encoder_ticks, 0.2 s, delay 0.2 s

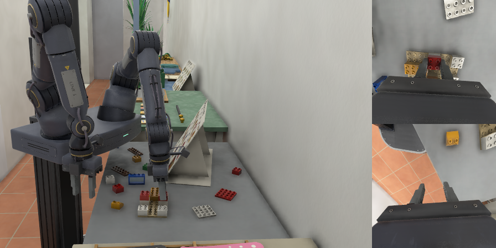R joints 11 35 -13 136 -81 11 -45, 285 -278 97, 0 0 -100, 97 23 0, 46. L joints -43 75 -16 87 -12 29 79, 443 -67 45, 9 5 -99, 52 -86 0, 30. Torso joints 588. Base. Camera 1013 -968 619, -46 84 -29, 87 49 4
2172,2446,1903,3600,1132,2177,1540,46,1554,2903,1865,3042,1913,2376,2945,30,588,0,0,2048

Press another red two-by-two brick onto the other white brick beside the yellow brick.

2172,2445,1902,3601,1131,2176,1540,46,1555,2906,1865,3040,1913,2376,2945,46,588,0,0,2048
